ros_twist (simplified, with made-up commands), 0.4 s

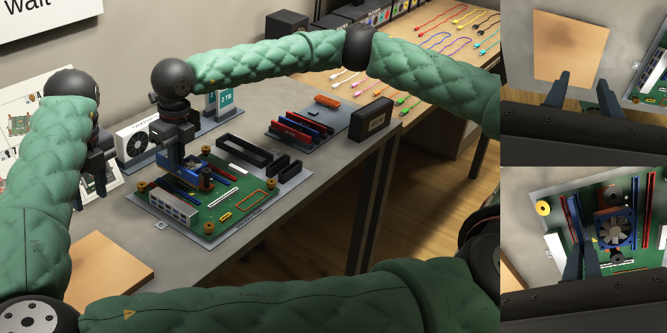R 787 75 97, 0 0 -100, -6 -100 0, 5. L 758 336 175, 0 0 -100, -6 -100 0, 42. Camera 50 830 823, 47 -67 -57, -80 -60 3

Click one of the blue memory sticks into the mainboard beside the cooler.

right_twist: {linear: {x: 0.000, y: 0.001, z: -0.054}, angular: {x: 0.00, y: 0.00, z: 0.00}}
right_gripper: {position: 0.000}
left_twist: {linear: {x: 0.000, y: 0.001, z: 0.000}, angular: {x: 0.00, y: 0.00, z: 0.00}}
left_gripper: {position: 0.042}
